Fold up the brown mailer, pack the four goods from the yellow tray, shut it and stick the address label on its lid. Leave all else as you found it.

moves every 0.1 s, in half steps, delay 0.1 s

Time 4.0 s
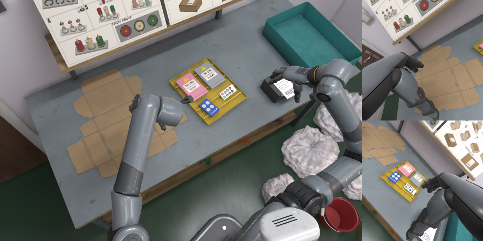C563 R604723398500600501430499571096t517487622i529606624m506607625r482607621e668737336 L481721368501600500570499429096t517513622i529394623m506393625r482393621e472691266

hold
R500496500 L500496500
R500488500e500490500 L500488500e500490500
R500478500e500478500 L500478500e500478500
R501468498e501468498 L501468498e498466499
R501460498e501460498 L501460498e500458500
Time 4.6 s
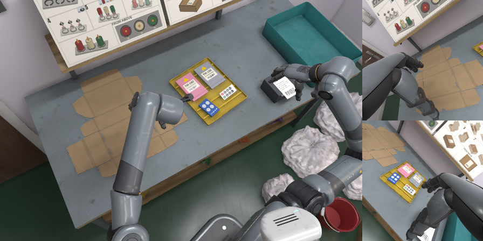C563 R604718398500600501430499571096t517487622i529606624m506607625r482607621e668733336 L481716368501600500570499429096t517513622i529394623m506393625r482393621e473687266

R498450499e499454502 L500450500e502454501
R498446499e496452505 L500446500e504454501
R500452500e499454502 L500452500e502456501
R502460501e501460498 L498460499e500460500
R500460500e500460500 L498460499e500460500
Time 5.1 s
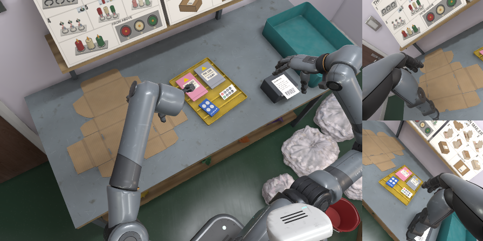C563 R604705398500600501430499571096t517487622i529606624m506607625r482607621e667720337 L481703368501600500570499429096t517513622i529394623m506393625r482393621e473675267

R500460500e500460500 L500460500e500460500
R500460500e500460500 L500460500e500460500
R501458498e500460500 L501460498e500460500
R501460498e500460500 L501460498e500460500
R500462500e501462498 L500462500e498462499
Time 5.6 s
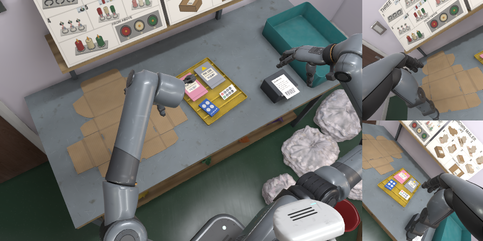C563 R604694398500600501430499571096t517487622i529606624m506607625r482607621e667709337 L481692368501600500570499429096t517513622i529394623m506393625r482393621e473663266

R500460500e500460500 L500460500e500460500
R500460500e500460500 L500460500e500460500
R500462500e500462500 L500462500e500460500
R500458500e500460500 L500460500e500460500
R500458500e500458500 L500458500e500460500
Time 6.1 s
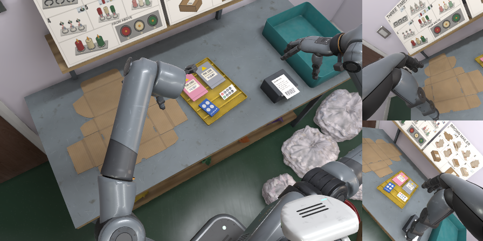C563 R604683398500600501430499571096t517487622i529606624m506607625r482607621e667698337 L481681368501600500570499429096t517513622i529394623m506393625r482393621e473652267

R500462500e501460498 L501460498e498460499
R500460500e501460498 L501460498e498458499
R501460498e501460498 L498460499e498458499
R499468498e504462495 L498468499e498460499
R498478499e501474496 L500480500e498472499
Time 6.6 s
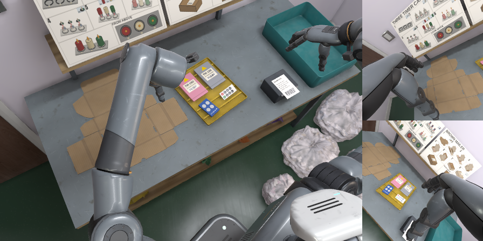C563 R604673398500600501430499571096t517487622i529606624m506607625r482607621e668687336 L481670368501600500570499429096t517513622i529394623m506393625r482393621e473641266

Re500488500 L500488500
hold
hold
hold
hold
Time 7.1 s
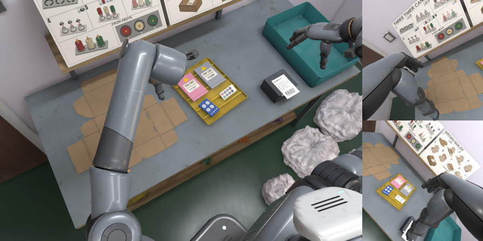C563 R604672398500600501430499571096t517487622i529606624m506607625r482607621e668686336 L481669368501600500570499429096t517513622i529394623m506393625r482393621e472640266

hold
Lm500509501r500504501
R500498500 Lm500534493r502523500
Li500501500m500556472r505557482
Lm500552457r505561457
Lm500530461r503542450
hold
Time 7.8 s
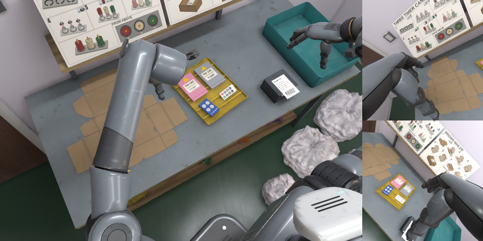C563 R604671398500600501430499571096t517487622i529606624m506607625r482607621e668686336 L481669368501600500570499429072t517513622i529395624m506452592r487455594e473640266

Lm500503491
Lm500500495r500500494
Lm500500496r500499496
Rm500491501r500497501
Rm500466493r502477499 Lm500500499
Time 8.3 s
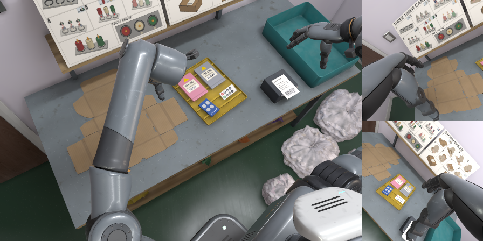C563 R604671398500600501430499571096t517487622i529606624m506607625r482607621e668686336 L481669368501600500570499429070t517513622i529395624m506456576r487460568e473640266

Rm500444472r505443481 Lr500500499
Ri500499500m500448457r505439456
Rm500470461r503458450
hold
Rm500497491r500498486
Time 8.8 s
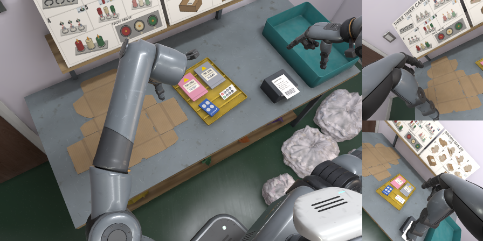C563 R604671398500600501430499571072t517487622i529605624m506546586r487542584e668686336 L481669368501600500570499429070t517513622i529395624m506456575r487460567e473640266

Rm500500495r500500494
Rm500500496r500501496
L504502499501500498500
L513508500500502492500
L523516500503502482500
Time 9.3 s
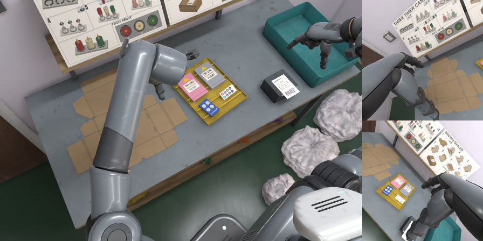C563 R604671398500600501430499571071t517487622i529605624m506544575r487540567e668686336 L482669368502600500570499429070t517513622i529395624m506456575r487460567e472640266

L535522502504502474500
L546524501504504466500
L557524498504504457500e480526496
L564522494503502449500e478530491
L572514490502500442500e475540493
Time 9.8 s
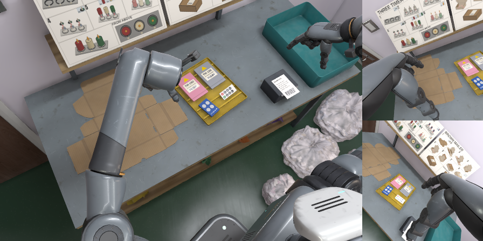C563 R604671399500600501430499571071t517487622i529605624m506544575r487540567e668686336 L495675368532595503565480427070t517513622i529395624m506456575r487460567e467647266

L575504485503498434500e470550489
L575490480501496425500e469554485
L571474477497494418500e470560483
L562456473493492410500e470568481
L546438470489490405500e471570473
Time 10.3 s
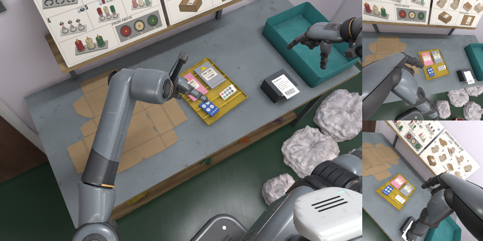C563 R604671398500600501430499571071t517487622i529605624m506544575r487540567e668686336 L517671363584554506541443429070t517513622i529395624m506456575r487460567e459662262

L528422469486486398500e472572467
L503406470484486393500e475576464
L475394472481486388500e480580463
L443390475480484386500e485586458
L412394480476482382500e490586455
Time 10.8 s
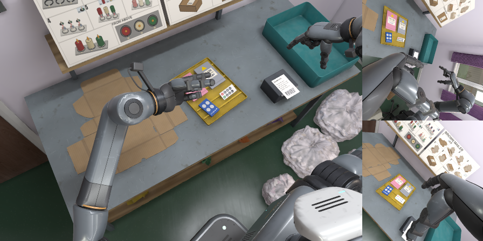C563 R604671398500600501430499571071t517487622i529605624m506544575r487540567e668686336 L519643356591462518479422442070t517513622i529395623m506456575r487460567e453682252

L381408486473480379500e495582453
L359436492471478381500e500578450
L347472494465476385500e507578450
L351510496459478392500e510574451
L364546493457482400500e514568452
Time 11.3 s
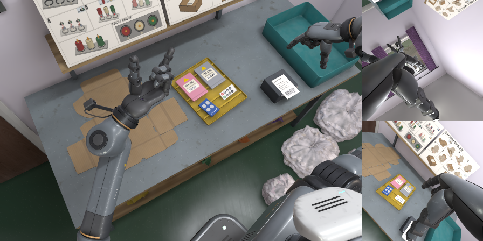C563 R604671398500600501430499571071t517487622i529605624m506544575r487540567e668686336 L481624354508414550423463448070t517513622i529395623m506456575r487460567e453701238

L379580493451486404500
L399612489448488409500e521560452
L419638484442490414500e524556449
L440664478437494417500e524548447
L460684467432498419500e525542443
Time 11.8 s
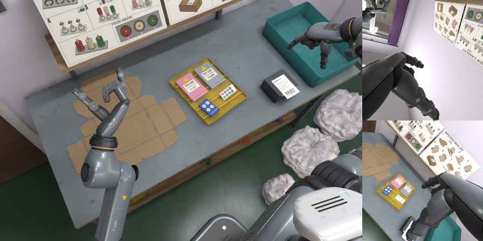C563 R604671398500600501430499571071t517487622i529605624m506544575r487540567e668686336 L451654352445470578417508445070t517513622i529395623m506456575r487460567e458715224

L476694453431500423500e525534443
L493698439428500425500e523526442
L508696425427500428500e523518442
L521684414431500431500e521510444
L532664405433500436500e520506447
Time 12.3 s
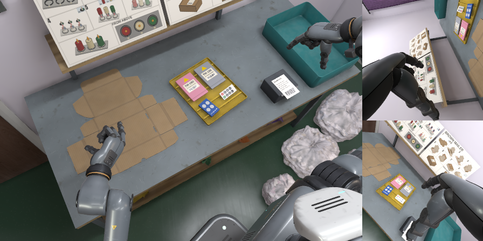C563 R604671398500600501430499571071t517487622i529605624m506544575r487540567e668686336 L448711335456559567430524433070t517513622i529395623m506456575r487460567e465723207

L538640401437500440500e517502455
L540614401443500446500e514498458
L540594406450502452500e513496462
L538572415456502458500e511494470
L535554423463502464500e510494474
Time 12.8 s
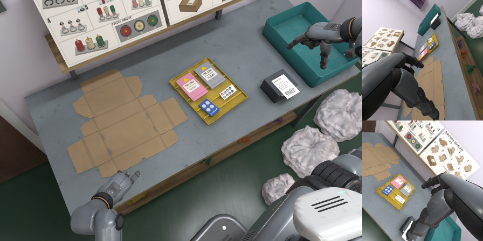C563 R604671398500600501430499571071t517487622i529605624m506544575r487540567e668686336 L461745307498597525440519422070t517513622i529395623m506456575r487460567e470723195

L529540436469502470500
L523526450475502478500
L517518465482502484500
L510510480488500490500
hold
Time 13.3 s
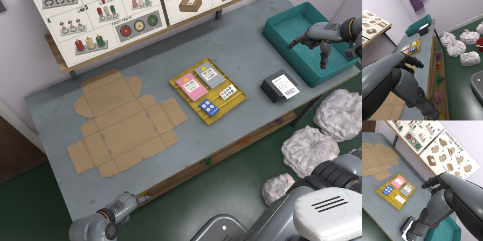C563 R604671398500600501430499571071t517487622i529605624m506544575r487540567e668686336 L469754292521598502443514419070t517513622i529395623m506456575r487460567e472722191

hold
L498500499
hold
Rt500501500i500497501 L500500500t500499500i500503501
R479526486499488502500t500506502i499488502 L500500500501502498500t500494502i499512502
R451560469497472503500t500512502i498484499 Lt500488502i499516499
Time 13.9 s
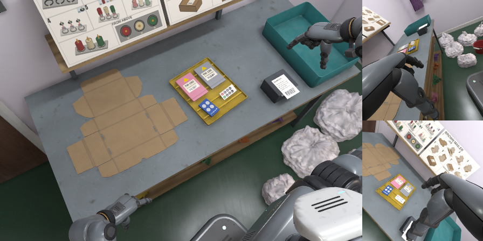C563 R603672398500600501429499570070t517487622i529604624m506544575r487540567e668687335 L469754291522598501443514419070t517513622i529396624m506456575r487460567e472722191

R434578462494464505500t500514501i499486497 Lt500486501i499514497
R429584458494460505500t500510500i499489491 Lt500490500i499511491
R429582458494460507500t500508495i499489486e501522490 Lt500492495i499511486
R430582456494458507500t500510488i499489488e500516494 Lt500490488i499511488
R430582456494458507500t500512485i499490493e498512499 Lt500488485i499510493
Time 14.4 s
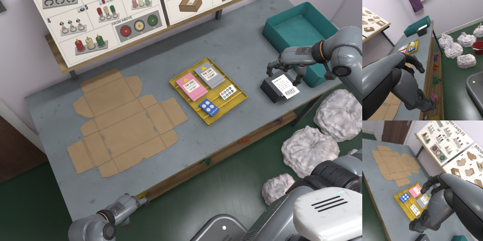C563 R585694387497600495409499541041t517505622i527580614m506544575r487540567e668694333 L469754291523597501443514419040t517495622i527420614m506456575r487460567e472721191

R429582458494458507500t500511488i499490498 Lt500489488i499510498
R429582458496458507500t500510493i499494499 Lt500490493i500506499
R429584458496458507500t500510498i499495500 Lt500490498i500505500
R429584458494458507500t500504499i500497499 Lt500496499i500503499
R429582458494458507500t500503499i499492497m500500498r500500498e474476545 Lt500497499i499508497m500500498r500500499
